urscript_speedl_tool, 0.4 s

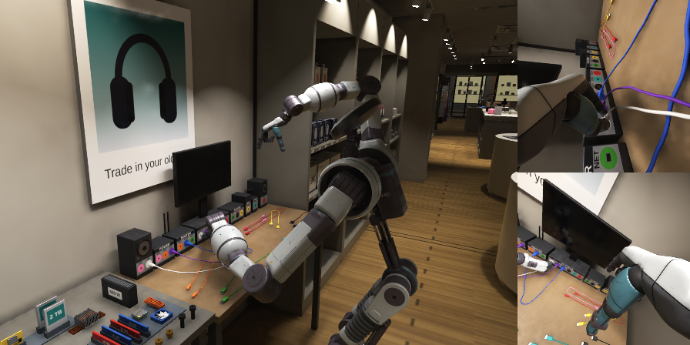R 67 326 1907, 0 100 0, -86 0 51, 85, tips 21 -14 152, 22 129 153, 8 55 93. L -271 776 1773, -64 66 40, -43 12 -89, 0, tips 20 -44 153, 24 -71 155, 9 -56 78. Base. Camera 835, 0 24 97, 100 -1 0

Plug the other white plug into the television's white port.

speedl(in_tool([0.000, 0.000, 0.000, 0.00, 0.00, 0.00]), a=5) # right
rq_move(71) # right
set_thumb([0.000, 0.000, 0.000]) # right
set_index([0.000, 0.000, 0.000]) # right
set_middle([0.000, 0.000, 0.000]) # right
speedl(in_tool([-0.006, -0.001, 0.008, 0.00, 0.00, 0.00]), a=5) # left
rq_move(255) # left
set_thumb([0.000, 0.000, 0.000]) # left
set_index([0.000, 0.000, 0.000]) # left
set_middle([0.000, 0.000, 0.000]) # left
set_base([0.000, 0.000, 0.000])
